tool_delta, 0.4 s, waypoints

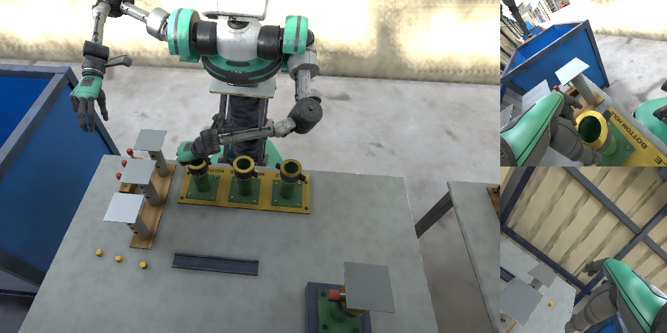R -477 683 663, -2 88 -48, -3 -48 -88, 94, tips 15 -8 124, 24 101 125, 6 102 125, -10 40 66, -21 39 60. L -206 872 664, 6 98 18, 95 0 -32, 61, tips 15 5 124, 15 -99 125, 6 -44 72, -10 -42 63, -22 -40 57. Base. Camera 1074, -1 81 58, 100 1 0

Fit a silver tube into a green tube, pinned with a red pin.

R498495503502500498489t500508500i500492500m500492500r500500499l500500500 L501500491500500499499t500499500i500500500m500501501r500500503l501501502 B500500500
